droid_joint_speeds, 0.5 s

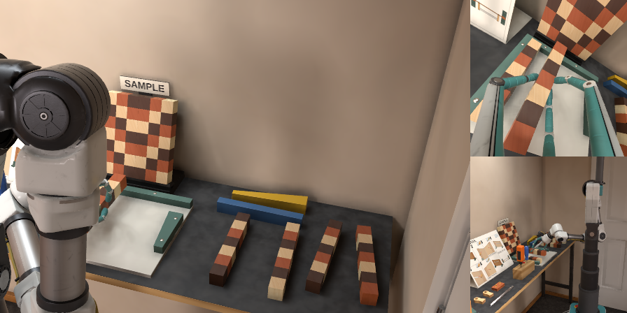R joints -16 -2 -36 113 -46 -69 140, 468 -79 78, 71 -18 -68, -24 -97 0, 30, tips 0 -31 200, 13 10 199, -14 10 200. Torso joints 491. Base. Camera -566 -448 878, 85 2 -53, 4 -100 2

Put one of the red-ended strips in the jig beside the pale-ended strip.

[-0.02, 0.03, 0.03, -0.12, -0.01, 0.13, 0.09, 0.91, 0.000, 0.000, 0.000, 0.000, 0.000, 0.000, 0.000, 0.000, 0.000, 0.000, 0.000, 0.000, 0.000]
